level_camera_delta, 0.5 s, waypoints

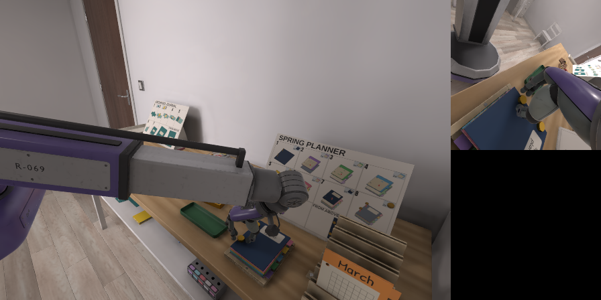R 49 457 452, 4 99 10, -90 -1 43, 27, tips 15 26 122, 23 68 123, 6 70 123, -9 31 78, -18 32 70. Base. Camera 517, 0 38 92, 100 -1 0

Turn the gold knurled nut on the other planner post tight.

R500504501500484502485t500506500i500490499m500491500r501500500l501500501 B500500500
